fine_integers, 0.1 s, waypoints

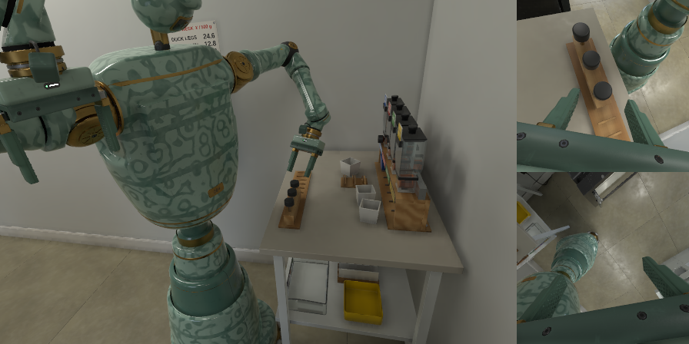R 249 -341 456, 0 0 -100, 0 -100 0, 110. L 223 324 120, -7 -57 -82, -99 13 0, 66. Base. Camera 730 -490 610, -58 68 -45, 79 61 -10
24947,-34098,45555,-31406,22,52,11000,22349,32430,12044,17294,-19786,5499,6615,0,0,0

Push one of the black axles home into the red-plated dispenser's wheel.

24932,-34095,45578,-31415,23,-9,11000,22345,32410,12103,17477,-19722,5428,6615,-37,-17,-1
